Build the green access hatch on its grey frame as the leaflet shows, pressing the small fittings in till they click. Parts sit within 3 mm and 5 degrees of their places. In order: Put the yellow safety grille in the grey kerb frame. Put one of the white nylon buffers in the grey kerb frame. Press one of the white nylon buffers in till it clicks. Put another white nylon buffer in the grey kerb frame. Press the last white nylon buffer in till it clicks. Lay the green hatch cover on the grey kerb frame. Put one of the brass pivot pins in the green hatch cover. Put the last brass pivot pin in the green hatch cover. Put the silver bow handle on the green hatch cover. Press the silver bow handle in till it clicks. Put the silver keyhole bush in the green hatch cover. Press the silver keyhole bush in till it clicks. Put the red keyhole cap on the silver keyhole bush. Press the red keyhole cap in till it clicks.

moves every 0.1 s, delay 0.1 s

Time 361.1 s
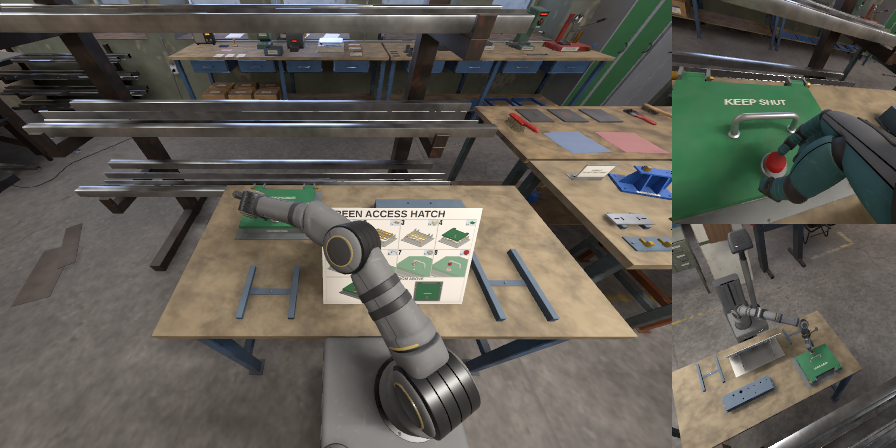C548 R444644389461590518564512576019t512517604i513561606m505536562e509585313 E500549

R500506498
R501507500
R501508500
R501511500
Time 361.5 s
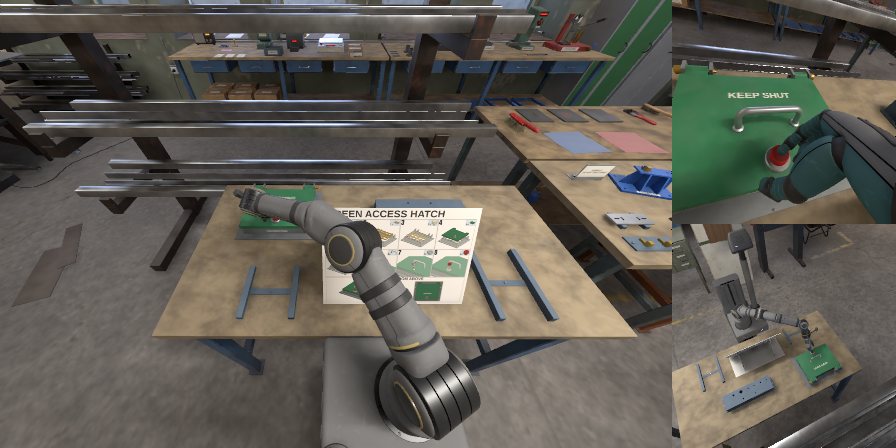C548 R443645388458589515563517575019t512517604i513561605m505536562e510585313 E500549

R500513499i499502500
R500513499
R499509499i498504501
R498503498i498506501
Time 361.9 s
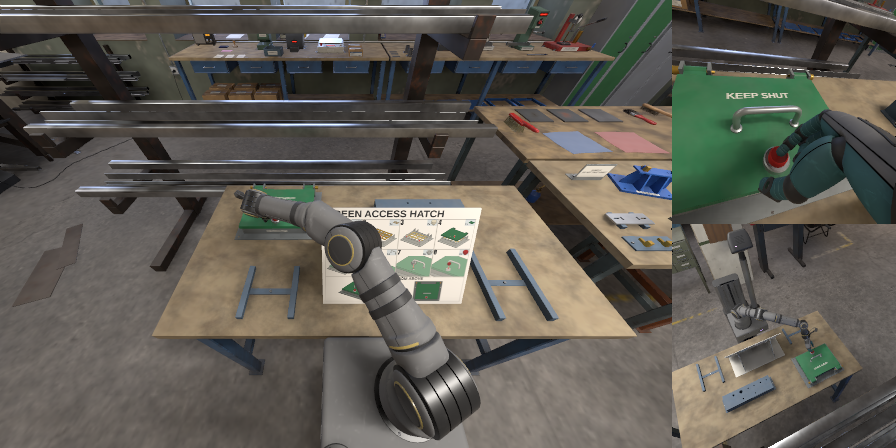C548 R443646389458589516564516576018t512517604i514558604m505536562e509585314 E500549

R498497498
R499493499499500500500i497507501
R503493503503500497500
R507495507507500494500i498504501
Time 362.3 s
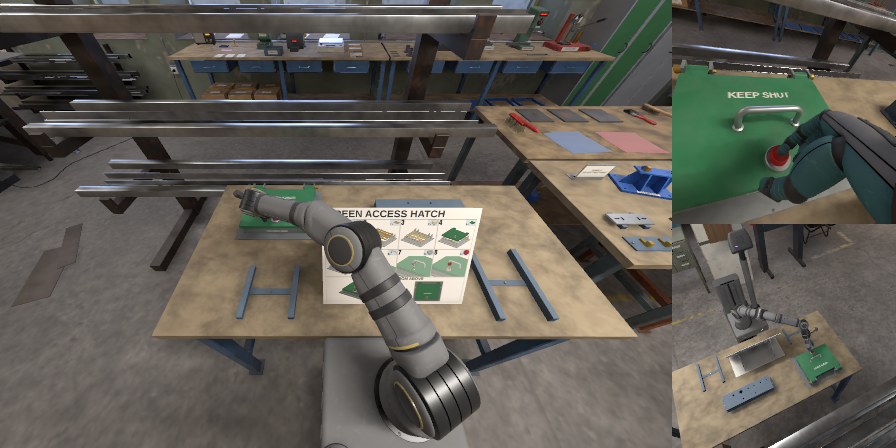C548 R443645388458590515563517575020t512517604i513562605m505536562e510585313 E500549

R509499509510500492500i500498500
R509502510510500492500i501497500
R507504507508500494500i501496499e497504501
R505506504
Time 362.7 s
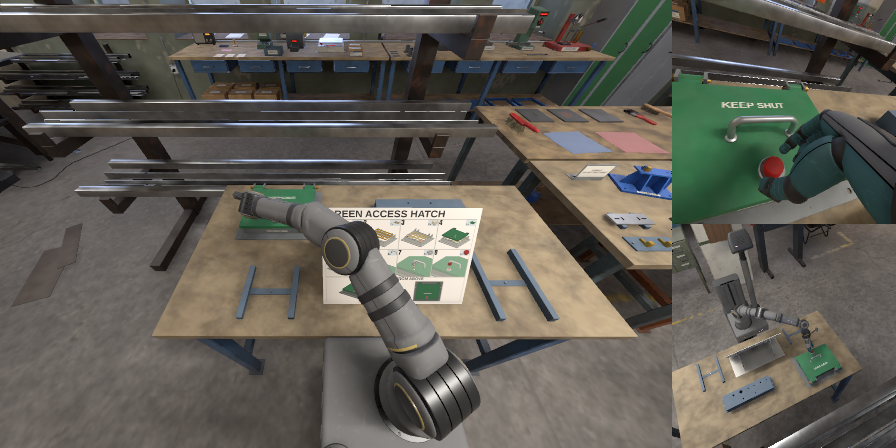C548 R445645391465591523564505576021t512517604i512564606m505536562e508585312 E500549

R503508502
R501509501
R501509500
R501508500
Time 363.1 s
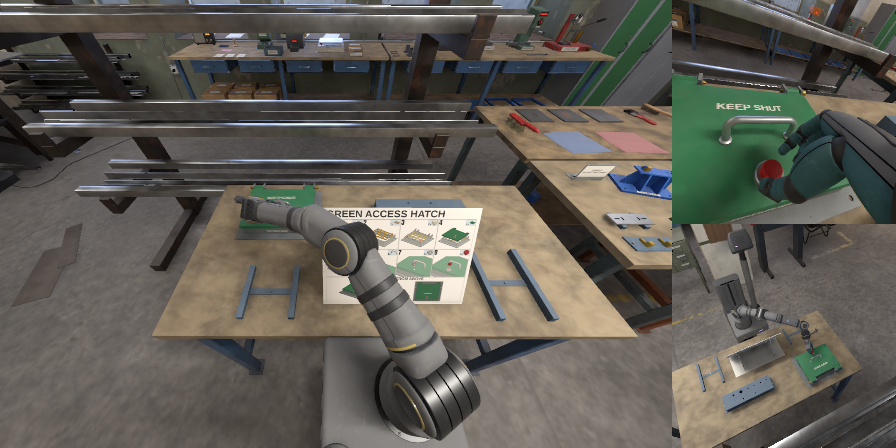C548 R446647392468591527564500577020t512517604i512562605m505536562e508586313 E500549

hold
hold
hold
hold
